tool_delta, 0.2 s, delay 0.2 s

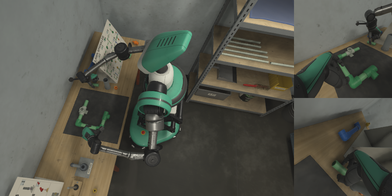R -341 1287 712, 25 95 -20, 1 20 98, 20, tips 15 22 124, 15 71 125, 6 44 73, -10 40 65, -22 39 59. L -283 1206 330, 14 86 49, 91 9 -41, 24, tips 15 -20 124, 15 -74 126, 6 -44 74, -10 -41 66, -21 -39 59. Base. Camera 1305, 6 90 42, 100 -7 0

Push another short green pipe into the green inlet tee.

R500500501500500500492t500505500i500493500m500500501r500500501l500500501 L500500500500500500499t500500500i500500500m500500500r500500500l500500500 B500500500
